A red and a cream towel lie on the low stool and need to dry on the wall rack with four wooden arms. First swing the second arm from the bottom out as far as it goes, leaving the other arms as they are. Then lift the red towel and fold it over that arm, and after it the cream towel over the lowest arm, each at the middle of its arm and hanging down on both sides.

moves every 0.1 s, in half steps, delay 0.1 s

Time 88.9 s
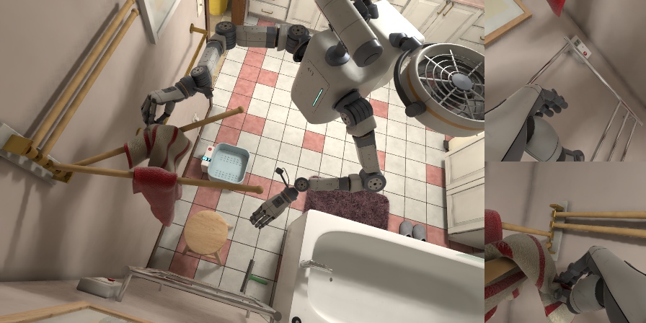C566 R442692364461561432426435484003t517537625i523555627m505555627r488554619l473549609e497691466 L537779309464587466573549547070t515496624i521411626m504411625r487410622l472409609e638729336

hold
hold
Rt503540478i496472487
Rt501527487i497484493m499495496r500507502l497508502
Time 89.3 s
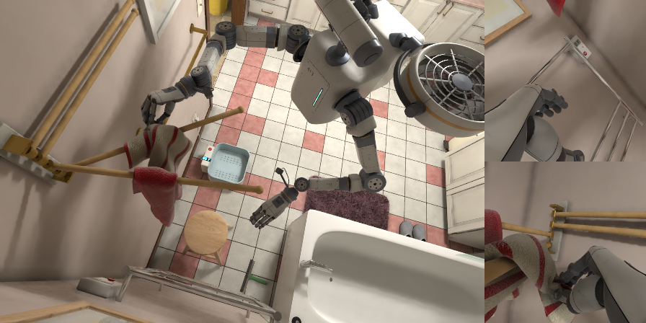C566 R442692364461561432426435484003t517537625i523556627m505555627r488554619l473549609e497691466 L537779309464587466573549547070t515496624i521411626m504411625r487410622l472409609e638729336

R498500501t498495499i499514501m498512499r499524504l496523503
Rt498469501i499528500m499532500r500535502l499538500
Rt498462500i500530499m500529499l501530498
Rt499468499i500523497r501515499l502517497
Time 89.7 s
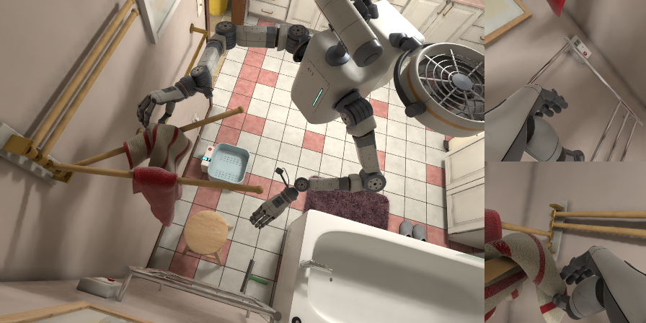C566 R442692364461562432426435484039t515521626i521575628m504576627r487582623l469580612e497691466 L537779309464587466573549547070t515496624i521411626m504411625r487410622l472409609e638729336

Rt500487498i500512497m500510498r500506499l502509497
Rt500498500i500505499
Rt500501500m500504500
hold
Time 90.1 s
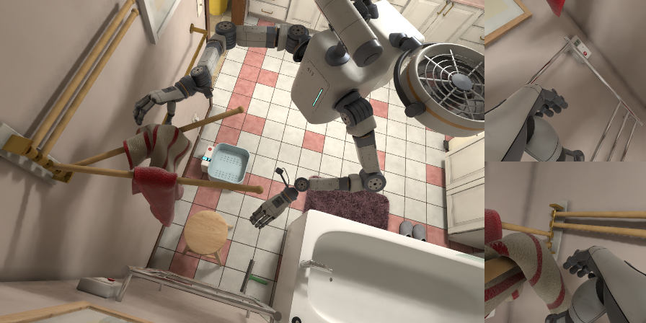C566 R442692364461562432426435484075t515501624i521591625m504591625r488592622l472592608e497691466 L537779309464587466573549547070t515496624i521411626m504411625r487410622l472409609e638729336

R501498502
R503498503
hold
R501498504
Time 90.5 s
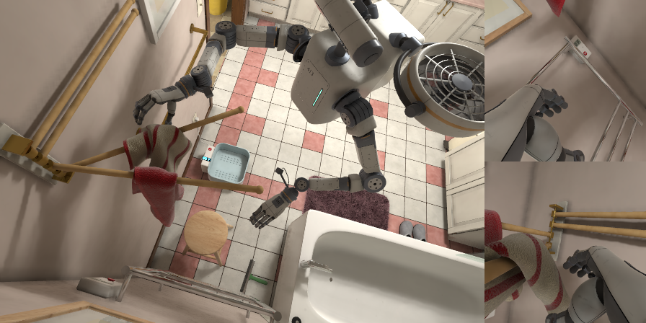C566 R442692364461561432426435484075t515502624i521592625m504592625r488592622l472593608e497691466 L537779309464587466573549547070t515496624i521411626m504411625r487410622l472409609e638729336

R501498504
R504494512
R510490522
R517482537
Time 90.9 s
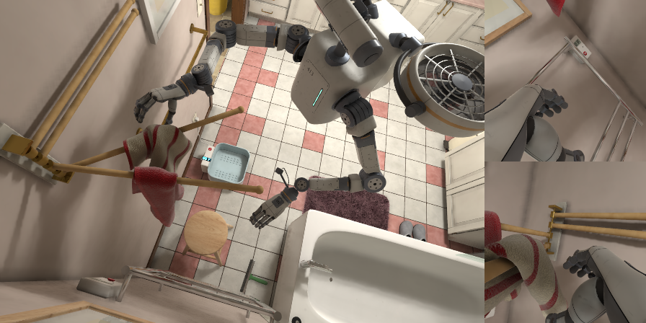C566 R443691366460562432426435484075t515502624i521592625m504592625r488592622l472593608e497691468 L537779309464587466573549547070t515496624i521411626m504411625r487410622l472409609e638729336

R524476552
R536478564507502499500
R548484566514508499500e515470560
R562490573519512498500
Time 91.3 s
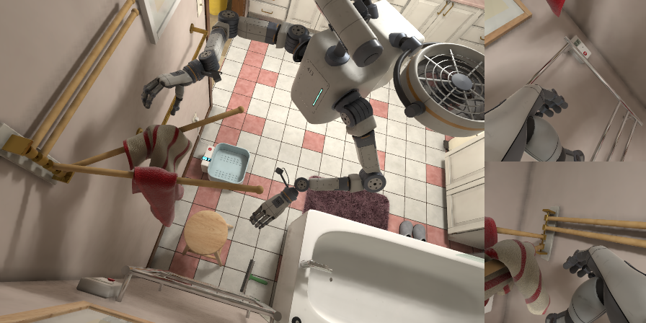C566 R448687376460563433426435484075t515502624i521592625m504592625r487592622l472593608e499689478 L537779309464587466573549547070t515496624i521411626m504411625r487410622l472409609e638729336

R570496577523514497500
R574500579526516497500
R571500576526516497500
R559500563523512497500
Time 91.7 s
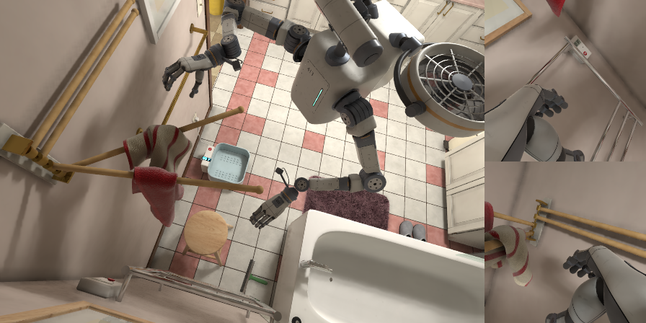C566 R464686396453574451423439482075t515502624i521592625m504592625r487592622l472593608e504683490 L537779309464587466573549547070t515496624i521411626m504411625r487410622l472409609e638729336

R543502547517508496500e515482521
R523502525510506497500e507486512
R508500509504502499500
R500500500
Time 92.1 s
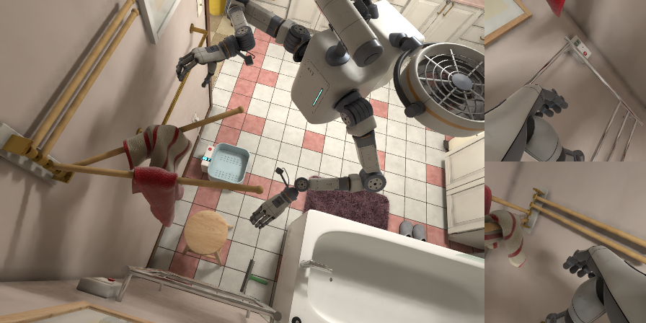C566 R471686405452579462421442480075t515502624i521592625m504592625r487592622l472593608e507680496 L537779309464587466573549547070t515496624i521411626m504411625r487410622l472409609e638729336

hold
hold
hold
hold
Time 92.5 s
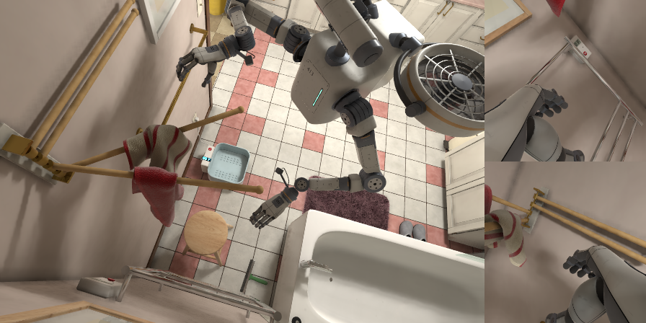C566 R471686405452579462421442480075t515502624i521592625m504592625r487592622l472593608e507680496 L537779309464587466573549547070t515496624i521411626m504411625r487410622l472409609e638729336

hold
hold
hold
hold
